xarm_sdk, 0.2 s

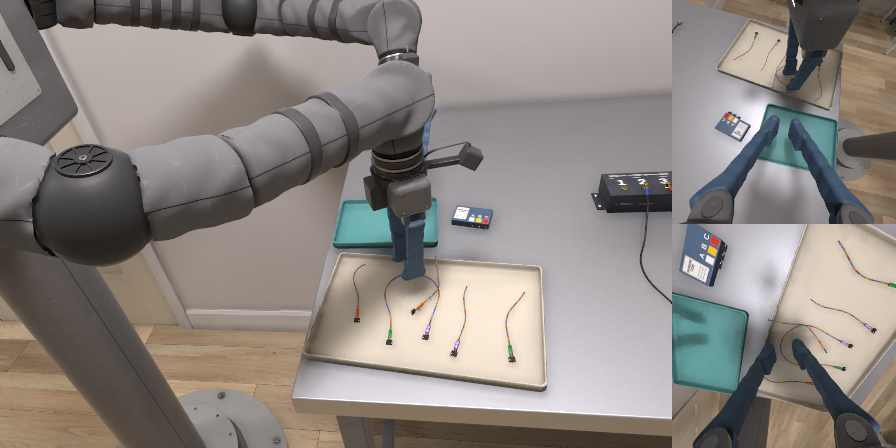R 632 -35 37, 0 0 -100, 36 -93 1, 26. L 635 97 89, 2 -64 -77, -100 -4 0, 16. Camera 663 -581 548, -18 77 -61, 98 10 -15
right.set_servo_cartesian([632.4, -35.5, 37.0, 179.7, -0.1, 20.9])
right.set_gripper_position(178)
left.set_servo_cartesian([635.3, 97.3, 89.1, 179.9, -39.9, -87.9])
left.set_gripper_position(110)

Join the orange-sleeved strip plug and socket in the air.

right.set_servo_cartesian([631.6, -38.7, 40.0, 181.6, 1.2, 17.2])
left.set_servo_cartesian([637.5, 92.1, 89.1, 179.9, -39.9, -87.9])
